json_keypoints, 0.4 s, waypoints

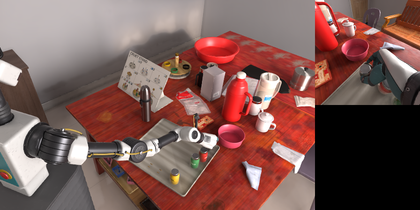R 613 -632 88, 58 7 -81, 11 -99 0, 31, tips 15 15 124, 15 79 125, 6 44 74, -10 40 66, -22 39 60. Base. Camera -366 -695 1124, 72 27 -64, 36 -93 0
{"arm": {"points": [543.3, -639.9, 184.9, 610.3, -606.8, 87.6, 616.0, -657.3, 87.6], "thumb": [14.9, 15.2, 124.0], "index": [15.3, 78.6, 125.0], "middle": [5.8, 43.6, 74.3], "ring": [-10.0, 40.3, 66.1], "little": [-21.6, 39.1, 59.8]}, "base": [0.0, 0.0, 0.000]}

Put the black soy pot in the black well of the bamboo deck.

{"arm": {"points": [545.6, -638.8, 182.4, 612.8, -605.8, 85.2, 618.1, -656.7, 85.1], "thumb": [15.0, 15.0, 124.0], "index": [15.3, 78.7, 125.0], "middle": [5.8, 43.6, 73.7], "ring": [-10.0, 40.3, 66.4], "little": [-21.4, 39.2, 59.9]}}
